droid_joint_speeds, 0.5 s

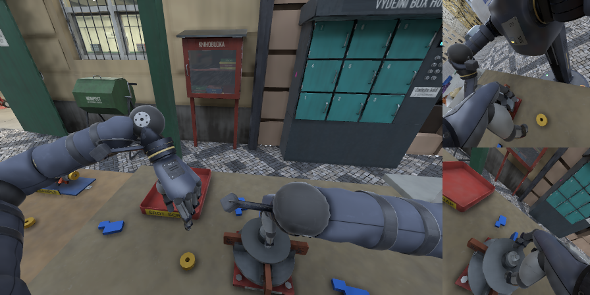R joints 92 20 -83 123 -121 97 -91, 434 17 955, 0 -1 -100, 98 17 0, 51, tips 15 13 124, 24 80 125, 6 80 125, -10 40 66, -21 39 60. L joints 91 67 -71 117 132 -89 -58, 356 214 1014, 0 1 -100, 41 91 1, 35, tips 15 -12 124, 15 -81 125, 6 -43 74, -10 -40 66, -22 -39 59. Torso joints 603. Base. Camera 136 31 1342, 82 30 -48, 34 -94 0

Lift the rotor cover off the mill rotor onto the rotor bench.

[-0.04, 0.00, -0.05, 0.01, -0.06, -0.02, 0.02, 0.81, 0.003, 0.042, -0.009, -0.001, -0.024, -0.005, 0.000, -0.023, -0.007, 0.000, 0.000, -0.004, -0.001, -0.001, -0.004, 0.00, 0.00, 0.00, 0.00, 0.00, 0.00, 0.00, 0.63, 0.000, 0.000, 0.000, 0.000, 0.000, 0.000, 0.000, 0.000, 0.000, 0.000, 0.000, 0.000, 0.000, 0.000, 0.000, 0.000, 0.000, 0.000, 0.000]
